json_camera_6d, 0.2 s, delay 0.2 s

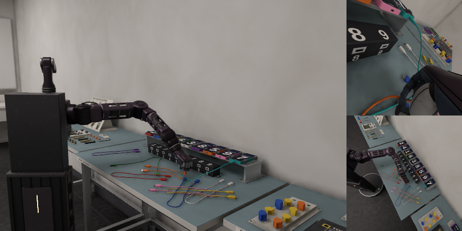R 63 288 1491, -1 99 17, 84 10 -53, 0, tips 15 32 90, 16 43 92, 6 38 53, -9 36 47, -18 36 43. Base. Camera 569, 1 -99 -17
{"arm": {"position": [0.063, 0.288, 1.491], "rotation": [0.544, -0.138, 0.827, 0.839, 0.101, -0.535], "gripper": 0.000, "thumb": [0.015, 0.032, 0.090], "index": [0.016, 0.043, 0.092], "middle": [0.006, 0.038, 0.053], "ring": [-0.009, 0.036, 0.047], "little": [-0.018, 0.036, 0.043]}, "base": [0.000, 0.000, 0.000]}

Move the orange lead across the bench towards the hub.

{"arm": {"position": [0.071, 0.322, 1.491], "rotation": [0.544, -0.139, 0.827, 0.839, 0.098, -0.535], "gripper": 0.000, "thumb": [0.017, 0.047, 0.081], "index": [0.019, 0.029, 0.081], "middle": [0.006, 0.038, 0.053], "ring": [-0.009, 0.036, 0.047], "little": [-0.018, 0.036, 0.042]}, "base": [0.000, 0.000, 0.000]}
